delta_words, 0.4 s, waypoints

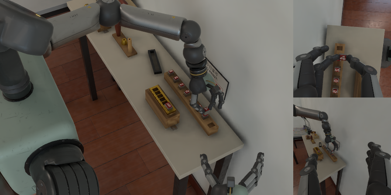R 219 847 476, 21 7 97, 96 -20 -19, 126, tips 0 -75 145, 23 74 147, 0 74 147, -23 74 147. L 210 1042 811, 25 92 -30, -87 7 -49, 17, tips 0 20 145, 23 -42 147, 0 -14 147, -23 -42 147. Base. Camera 1989, -1 77 64, 100 1 0

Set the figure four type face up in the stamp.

R left 1 away 1 tipaway 0 L left 106 up 12 away 47 tipnear 5 tipright 8 close 15t500491497i500500500m500514494r500500500 B500500500
